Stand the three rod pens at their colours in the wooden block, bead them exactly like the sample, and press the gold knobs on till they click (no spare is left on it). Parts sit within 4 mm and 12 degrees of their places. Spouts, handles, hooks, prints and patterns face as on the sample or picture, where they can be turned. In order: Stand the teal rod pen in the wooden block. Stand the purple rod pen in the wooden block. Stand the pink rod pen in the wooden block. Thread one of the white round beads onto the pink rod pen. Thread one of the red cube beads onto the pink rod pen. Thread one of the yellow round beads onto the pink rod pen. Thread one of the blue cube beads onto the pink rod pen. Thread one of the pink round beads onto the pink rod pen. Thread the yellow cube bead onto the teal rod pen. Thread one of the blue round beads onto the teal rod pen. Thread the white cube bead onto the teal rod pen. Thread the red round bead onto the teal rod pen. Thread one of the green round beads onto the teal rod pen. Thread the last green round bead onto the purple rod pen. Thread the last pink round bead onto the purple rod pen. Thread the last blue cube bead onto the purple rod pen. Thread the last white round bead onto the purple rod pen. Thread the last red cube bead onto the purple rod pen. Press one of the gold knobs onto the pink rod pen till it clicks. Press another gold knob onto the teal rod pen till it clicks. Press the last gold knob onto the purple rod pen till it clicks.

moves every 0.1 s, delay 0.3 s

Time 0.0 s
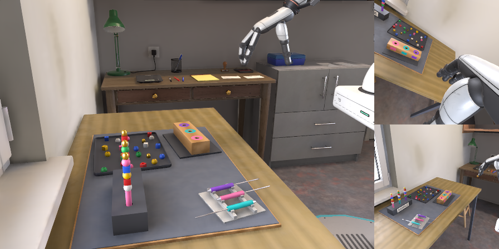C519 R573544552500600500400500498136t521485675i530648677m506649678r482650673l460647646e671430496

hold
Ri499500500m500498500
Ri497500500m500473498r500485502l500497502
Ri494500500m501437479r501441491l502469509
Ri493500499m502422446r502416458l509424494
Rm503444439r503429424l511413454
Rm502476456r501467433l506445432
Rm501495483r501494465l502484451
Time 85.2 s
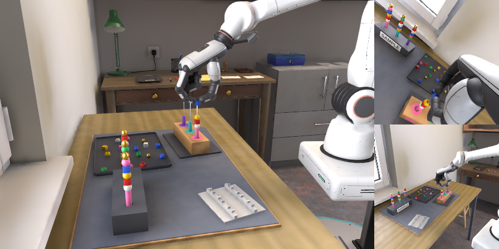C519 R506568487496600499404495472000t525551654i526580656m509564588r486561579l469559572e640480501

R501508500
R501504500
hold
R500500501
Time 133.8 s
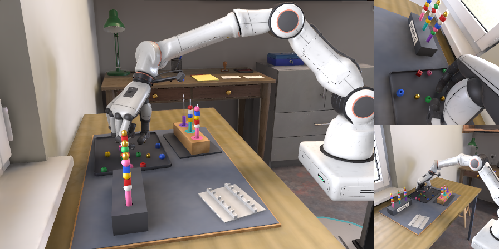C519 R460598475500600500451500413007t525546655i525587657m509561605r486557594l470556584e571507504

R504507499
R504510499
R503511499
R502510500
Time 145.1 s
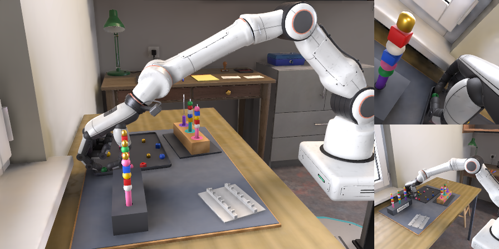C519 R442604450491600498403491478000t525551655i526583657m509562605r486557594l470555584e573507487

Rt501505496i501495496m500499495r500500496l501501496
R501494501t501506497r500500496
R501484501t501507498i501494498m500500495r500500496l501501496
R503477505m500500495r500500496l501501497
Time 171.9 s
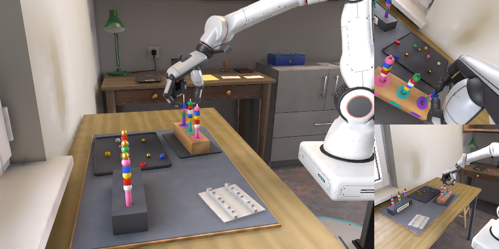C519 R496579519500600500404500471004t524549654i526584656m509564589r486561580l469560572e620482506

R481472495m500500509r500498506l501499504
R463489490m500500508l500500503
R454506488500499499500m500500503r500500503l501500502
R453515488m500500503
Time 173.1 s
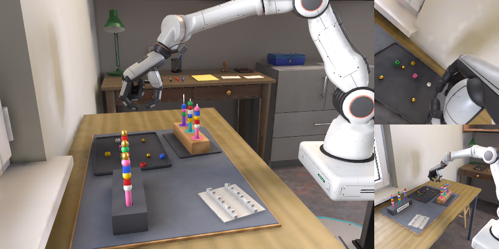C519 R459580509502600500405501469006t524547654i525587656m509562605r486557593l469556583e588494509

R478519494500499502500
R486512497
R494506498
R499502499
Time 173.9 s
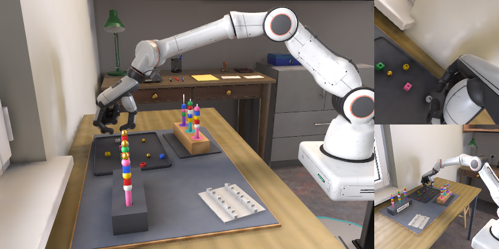C519 R440598504500600500405501468006t524547654i525587656m509562605r486557594l470556584e569509509

R501511497
R502511498
R502510499
R501507500
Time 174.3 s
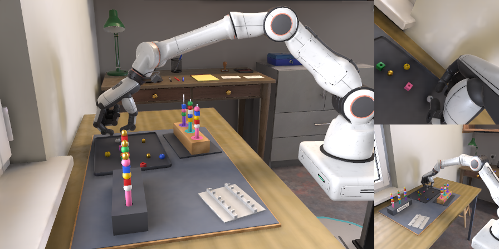C519 R440599503500600500405500468006t524547654i525587656m509562605r486557594l470556584e569509509

R500504500
hold
R501500500
hold
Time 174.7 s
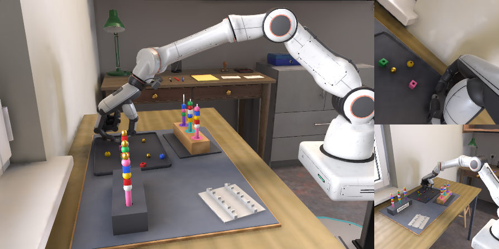C519 R440604503500600500405500468006t524547654i525587656m509562605r486557594l470556584e569510509

hold
hold
Rt500505500i501495500
hold
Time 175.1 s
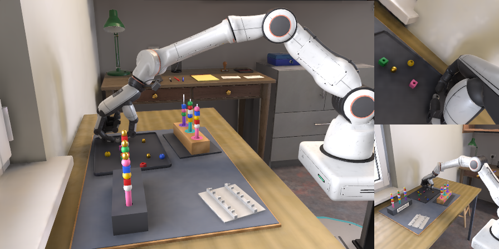C519 R440605503500600500405500468006t524547654i525587656m509562605r486557594l470556584e568510509

hold
Rt500503500i500495500
Rt500499500i500499500
Rt500502498i500497498m500500498r500500498l500500498
Rt501505497i501495497m500499495r500500496l501500496
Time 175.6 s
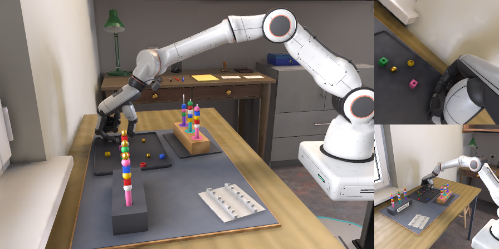C519 R440605503500600500405500468000t524551655i526583657m509562605r486557594l470556584e568510509

Ri501495497r500500496l501501496
R501493501t501507497i501494497m500500495r500500496l501501496
R501484501m500500495r500500496l501501496
R506475502t501505498i501496499r500500496
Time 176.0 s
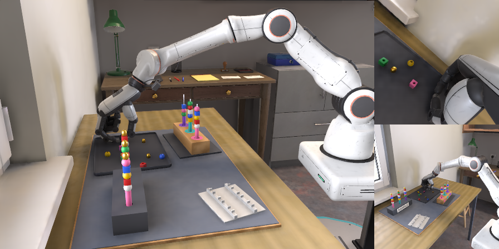C519 R440605503500600500405500468000t524550654i526581656m509561602r486557591l470556581e568510509

R516472504t501503499i501498500m500500496r500501496l500501497
R528471508500499500500m500501496r499501496l500501497
R538470510i500497498
R543469512500498499500t501504498i500496498m500501498r499502498l500501499
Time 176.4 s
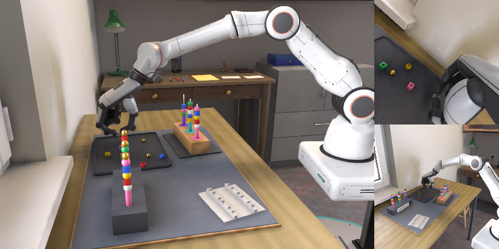C519 R442597503500600500405500468000t524550655i526581657m509561596r486557586l470557577e570508509

R544469513m500501498r500502498l500501499
R545469513499498499500t501506498i501495498m500501498r500502498l500501498
R545469513t501506497m500501498r500501497
R544469512500498498500t501507497i501494497m500501498r499502498
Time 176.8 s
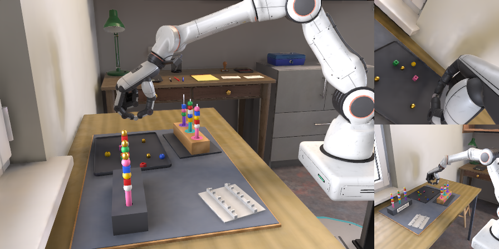C519 R458584508499600500406499466000t525550655i526581657m509563592r486559583l469558575e585496509

R544469512
R543472512500498498500t501508497i501493497r500501499
R541477512500498498500
R534485510
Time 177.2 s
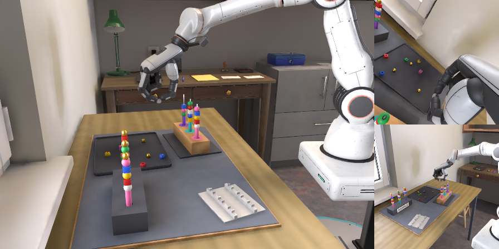C519 R477571513498600500407498464001t525551655i526581657m509564590r486561580l469559573e604486508

R524493506500499498500
R515498504
hold
hold
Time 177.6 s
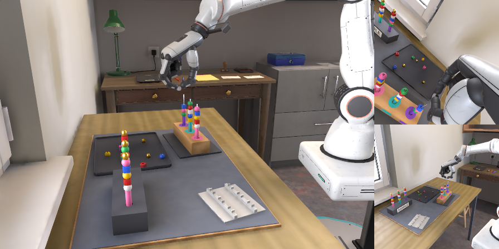C519 R493562518498600500407498462001t525551655i526581657m509564589r486561580l469559572e619482506

hold
R501500500
R502502499
R502504499
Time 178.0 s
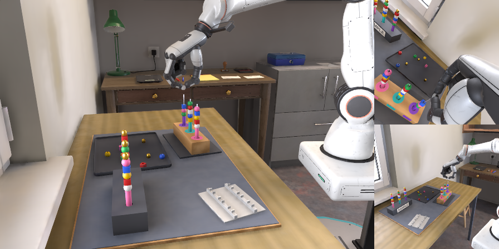C519 R495562518499600500408499462001t525551655i526581657m509564589r486561580l469559572e622481506

R501505498
R501505499
R501505499
R501505500
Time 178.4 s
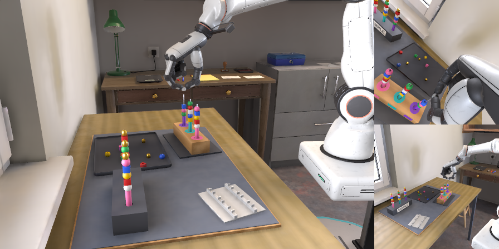C519 R496564518500600500408500462001t525551655i526581657m509564589r486561580l469559572e622481506

R501505500
R501505500
R501505500
R501505500
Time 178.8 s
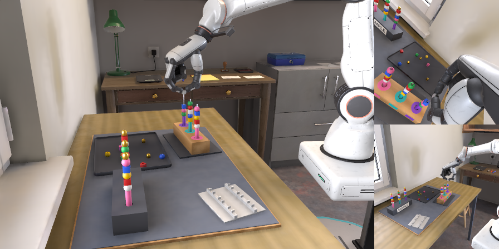C519 R496566518500600500408500462001t525551655i526581657m509564589r486561580l469559572e621481506

R501505500
R501505500
R501505500
R500505500
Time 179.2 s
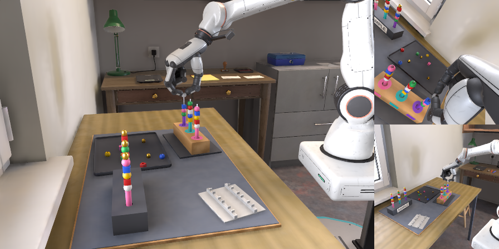C519 R496569517500600500408500462001t525551655i526581657m509564589r486561580l469559572e621481506

R500505500
R501504500
R501504500
R501505500
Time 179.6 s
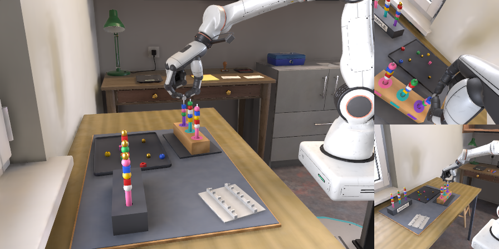C519 R496571517500600500408500462001t525551655i526581657m509564589r486561580l469559572e620482506

R501505500
R501504500
R501502501
hold
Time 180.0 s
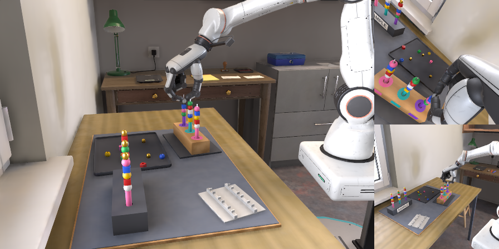C519 R496574517500600500408500462001t525551655i526581657m509564589r486561580l469559572e620482506

hold
Rt500507496i501494497
R501500500t500504498i500497498
Rt500499500i500501500
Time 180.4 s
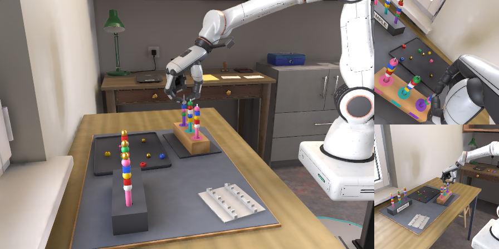C519 R496575518500600500408500462001t525551655i526581657m509564589r486561580l469559572e620482506

hold
R500498500t500498500i500502500
Rt500497500i499503500m500500501r500500501l500500501
R501496500t500496500i499505500m500499507r500498506l500499502
